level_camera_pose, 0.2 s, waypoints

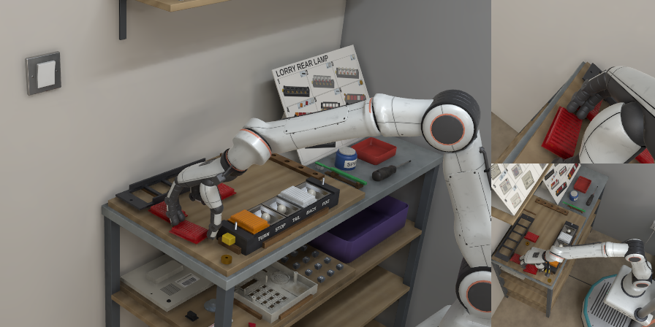R -54 915 1497, -2 100 1, -83 -2 56, 79, tips 21 16 177, 34 117 178, 9 117 178, -14 57 94, -30 55 84. Camera 969, 3 45 89, 100 -7 0
R486729624498600501417498556079t500500500i500500500m500500500r500500500l500500500

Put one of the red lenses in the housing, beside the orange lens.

R485729625498600501417498556079m501500500l500500499
